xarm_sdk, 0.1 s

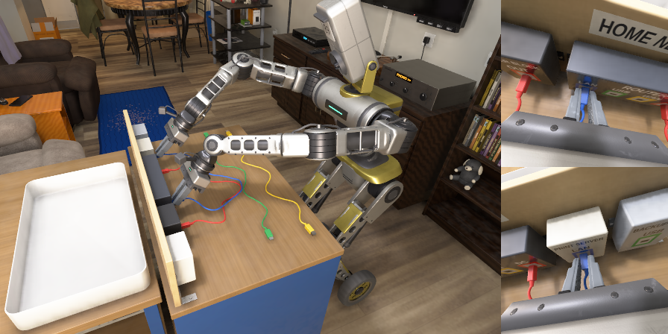R 689 -238 876, 70 -4 -71, -6 -100 0, 14. L 705 35 873, 64 -3 -77, -5 -100 0, 14. Base. Camera 850 802 1543, -37 -72 -59, -89 45 1
right.set_servo_cartesian([688.6, -238.3, 875.6, 179.8, -44.4, -3.3])
right.set_gripper_position(106)
left.set_servo_cartesian([705.4, 34.5, 873.5, -179.8, -40.0, -3.0])
left.set_gripper_position(105)
base.move(0.0, 0.0, 0.0)

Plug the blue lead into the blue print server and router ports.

right.set_servo_cartesian([701.1, -239.2, 875.5, 180.0, -45.3, -3.4])
right.set_gripper_position(0)
left.set_servo_cartesian([718.3, 34.4, 873.2, -180.1, -41.4, -3.0])
left.set_gripper_position(0)
base.move(-0.1, 0.0, 0.0)
